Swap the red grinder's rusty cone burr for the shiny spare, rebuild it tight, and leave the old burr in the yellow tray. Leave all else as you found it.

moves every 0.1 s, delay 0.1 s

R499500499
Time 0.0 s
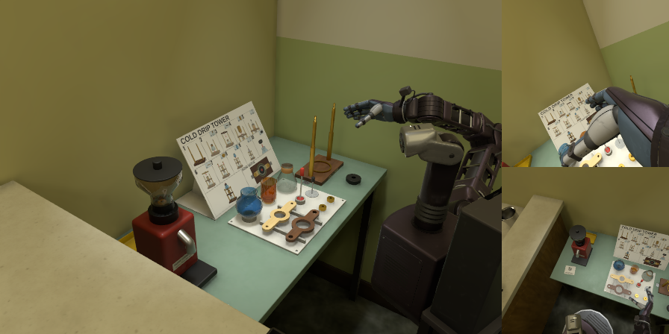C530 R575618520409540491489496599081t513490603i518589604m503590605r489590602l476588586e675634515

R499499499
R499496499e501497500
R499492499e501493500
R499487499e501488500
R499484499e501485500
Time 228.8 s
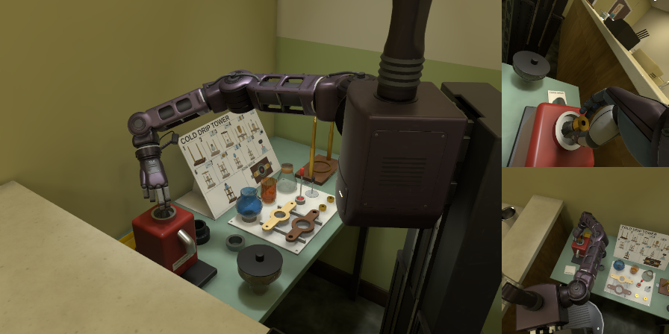C530 R446654468501600499537499407030t512518604i520560605m505561605r492534555l482533550e496587491

R499497500501496501500e494491491
R502499500
hold
hold
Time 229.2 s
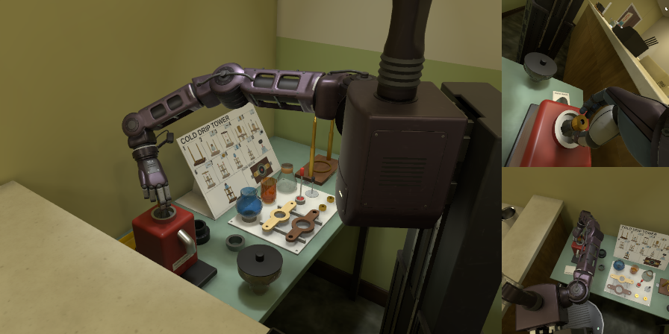C530 R445653468500600500545500411030t512518604i520560605m505561605r492534555l482533550e492582486

R501500499500501500500t500505500i500495500m500495500
hold
R501500499500502500500t500505500i500495500m500495500
Rt500499500i500495500m500495500e502503503
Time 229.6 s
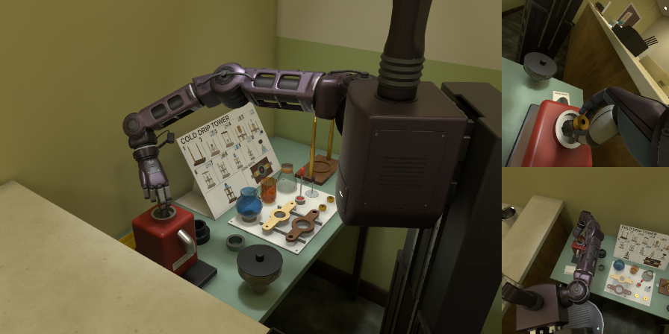C530 R445654469500600500544500410023t512521605i520557605m505557605r492534555l482533550e492583486

Rt500499500i500497500m500495500
R501500499500504500500i500501500m500497500
R501500500500515500500t501508499i500498499m500498499e511502518
R501500500500528500500t502513497i499495499m500496498r500500498l501500498e523504533
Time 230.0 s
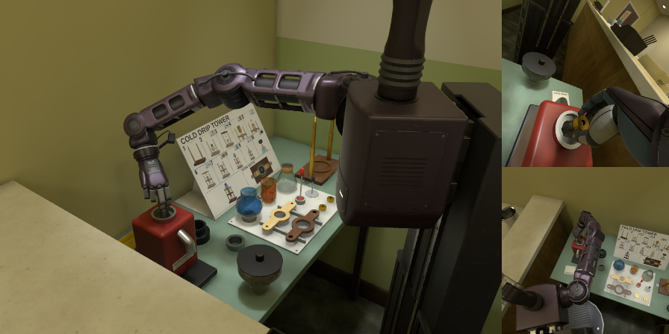C530 R446654468500600500542500409021t512520605i520555606m505554606r492534555l482533550e493583487

R502499501500542500500t501510498m500497498e533504544
R502499500500552500500t502510498i499495499m500495498r500500498
R502499499500557500500t503510497i499494498m500494497r500500498l500500498
R501499499500556500500t503512497i499493498m500492497r500500498
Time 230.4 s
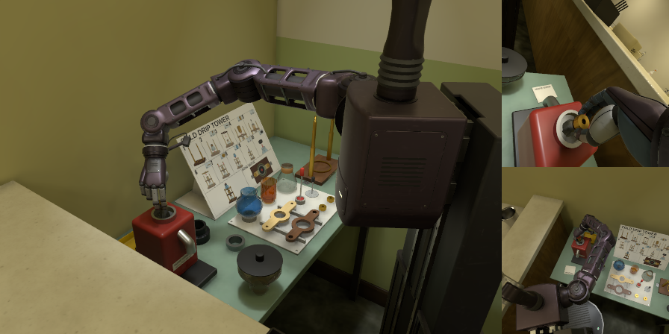C530 R445654469500600500492500400019t511523604i520555606m505555606r492534553l482533548e504583502

R501499499500543501500t504513496i499492497r500500498l500500498
R502499499500528501500m499492497r500500498l501501498
R502499498500520500500r500500498
R501499498500518500500t503513496r500500498l500500498
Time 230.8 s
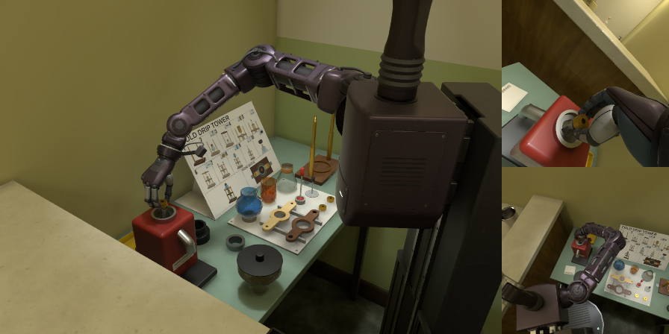C530 R445654469500600500437500422018t512524604i520554605m506554605r492534551l482533546e511576509

R501499498500517500500r500500498l500500498e495477493
R502499499500518500500e493479491
R502499499500517500500t503512497i499493498m500495498r500501499l500501499e496485494
R503499498500516500500t504513497i499492498m500494498e501495500
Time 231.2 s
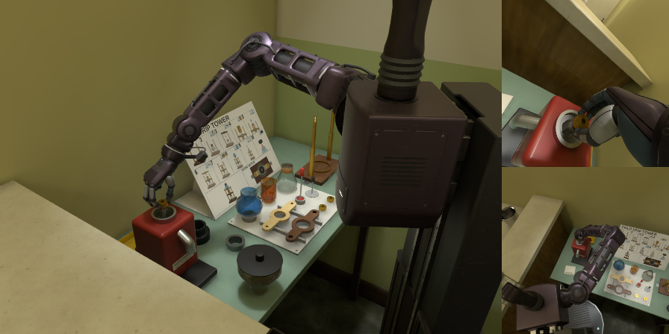C530 R445654469500600500420500440018t512524604i520554605m505553605r492534548l482534543e509568506

R503499498500515500500t504514496m500494497r499501499
R502499498500516500500r499501499
R501499499500516500500m500493497
R501499498500516500500
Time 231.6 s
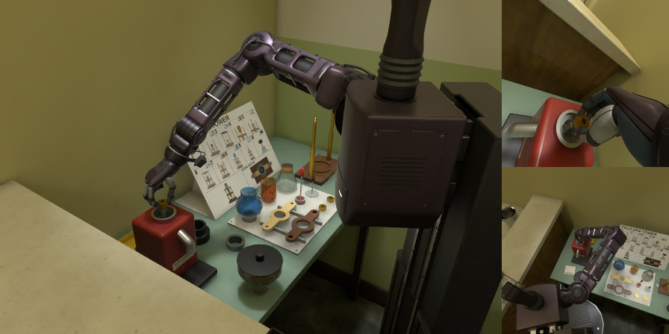C530 R446654469500600500409500458018t511524604i521554605m505554605r491535547l482535543e511570508

R501499498501515500500
R501499498501517500500
R501499499500530500500
R501499499500546500500
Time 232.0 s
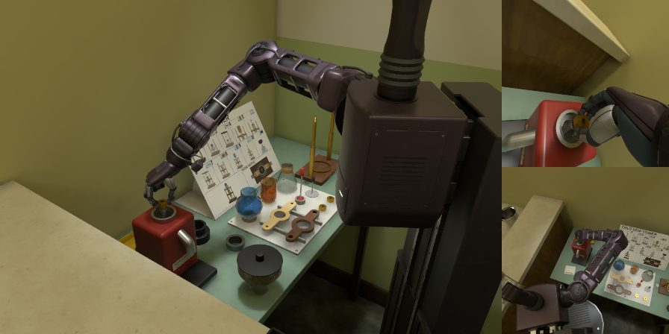C530 R445654469500600500402500479018t511524604i521554605m504554605r491535547l482535543e513575510

R501499498500556500500e481514484
R501499498500558500500e471505474
R501499498500558500500e465494466
R501499498501559499500
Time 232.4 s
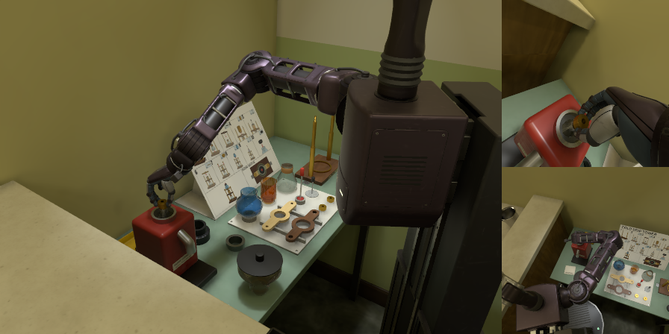C530 R446654469500600499410500544018t512524604i521554605m504553605r491535547l482535543e507580505

R501499498501559499500t505514496i498491497r500501500
R501499499501558499500e464469443
R500498499501558499500e469468440
R500498499501558499500e476484445
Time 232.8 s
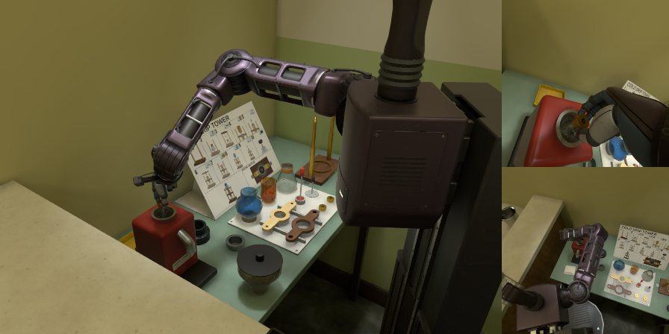C530 R446654469500600499468501595017t512524604i520554605m504553605r491536547l482535543e493574488

R500498499501551499500e484494455
R500498499501541500500e489498464
R500498499500526500500
hold
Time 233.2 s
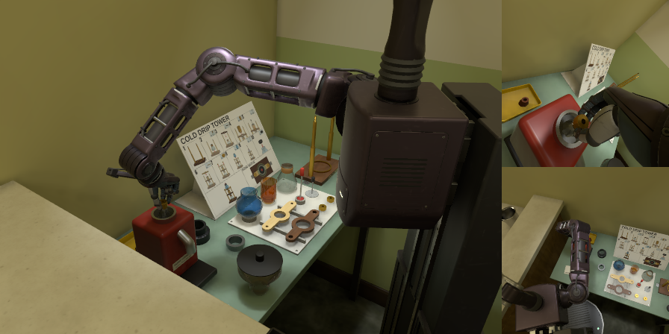C530 R446654469500600500536500593018t512523604i520554605m504553605r491536547l482535543e485569469

hold
hold
Rt501508498i499496499m500497499
R501499499500499499500t500501500i500499500m500499500
Rt500498500i500502500m500502500
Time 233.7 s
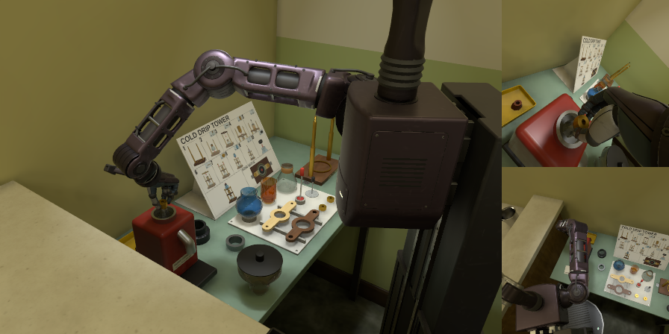C530 R445654469500600500544500590018t513523604i520554605m504553605r491536547l482535543e485570468

R501499499500496500500t500496500i500504500m500504500e500495498
R501499498500485500500t500496500i500505500m500505500
R501499498500471500500
R502499499500457500500t500499500m500503500r500498502l500500502e508484518
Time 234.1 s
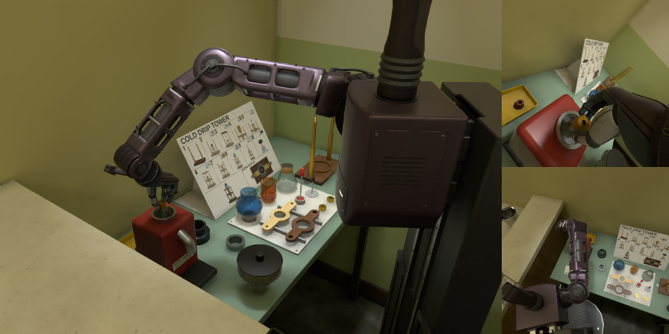C530 R445654469500600500537500593026t513519604i520557605m504557605r491536547l482535543e485568467

R502499499500448500500i500501500m501502500r500499503l500499503e512485528
R502500499499444500500i500501500r500498506l500498505e516496541
R501500499499442500500l500499503e523509555
R501500499500443500500r500500503l500500503e530520562
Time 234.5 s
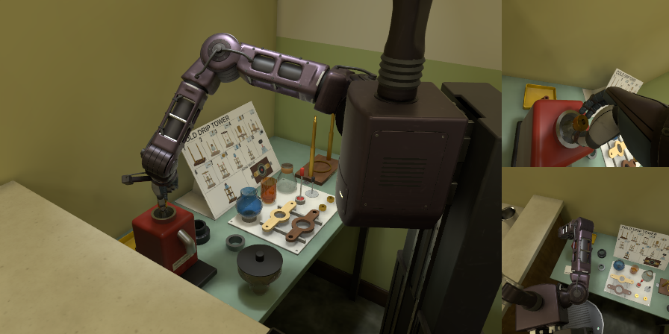C530 R446654469500600500471500596029t513518604i520560605m505560605r492534551l482534546e489563477

R501499499500442501500r500500502e536527561
R501499499500442501500r500500502e542530558
R501499499500443501500l501500501e543530549
R500499501500443501500e538522537
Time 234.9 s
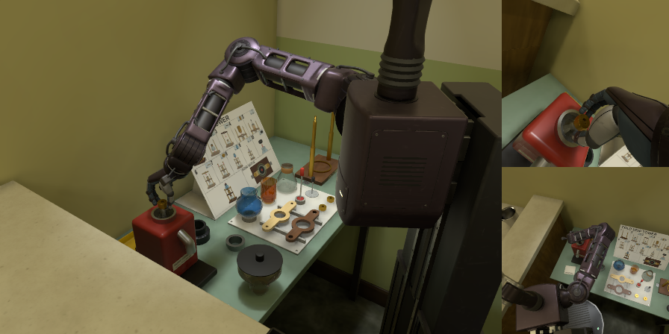C530 R446654468501600500412501547030t513518604i520560605m505560605r492534555l482533549e503572500

R500500501500445500500
R499499501499457501500l500499501
R499500500499472501500
R500500499499481500500
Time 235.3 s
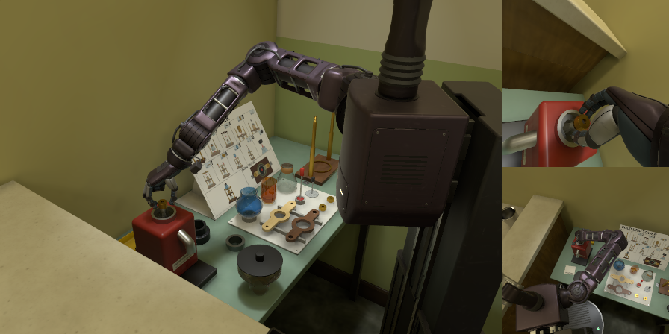C530 R446654468500600501403500477030t513518604i520560605m505560605r492534555l482533550e513575510

R500500499500482500500e489480489
R501499500500482500500e487477486
R500499501501483500500
R499499500501480500500
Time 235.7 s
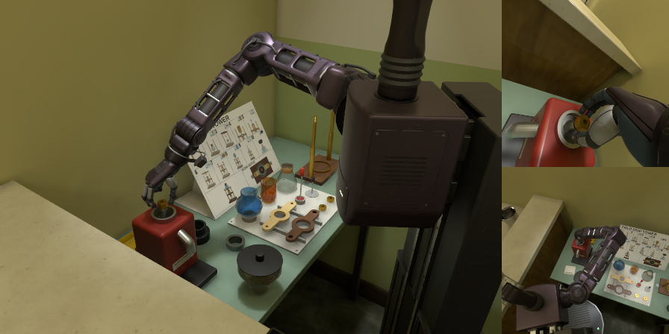C530 R446654468500600500412500452030t513518604i520560605m505560605r492534555l482532550e510568507

R500500499500474500500
R502499500499470500500
R502499500500467500500
R501499498500459500500
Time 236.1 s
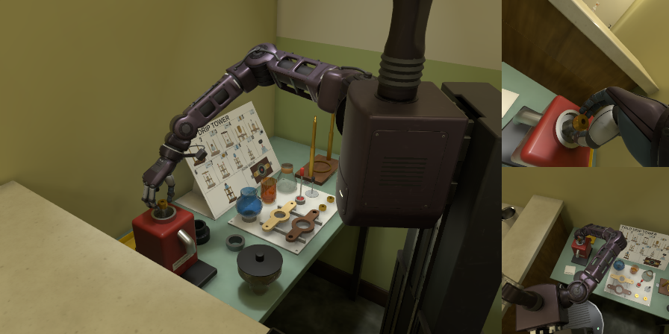C530 R445654469500600500432500427030t513518604i520560605m505560605r492534555l482532550e513578510

R501499497500450500500
R501499498499444501500e469517470
R501500499500443501500
R501499498500456501500
